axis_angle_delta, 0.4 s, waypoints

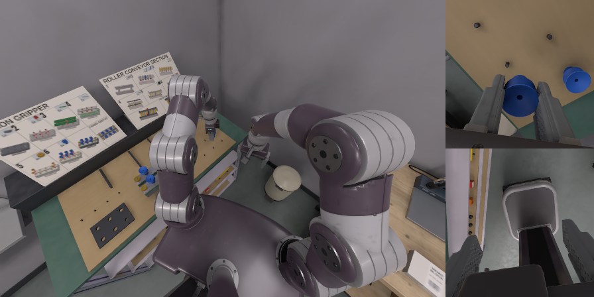R 348 36 1062, 0 0 -100, 0 -100 0, 94. L 478 292 964, 0 0 -100, 92 40 0, 35. Base. Camera 8 29 1632, 51 21 -83, 38 -92 0

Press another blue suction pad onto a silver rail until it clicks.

right position: 0.0 0.0 0.0; rotation: -0.11 -0.99 0.00 0.1
left position: -12.8 9.3 4.4; rotation: 0.15 0.99 -0.01 0.7; gripper: 2.5
base: 0.0 0.0 0.0
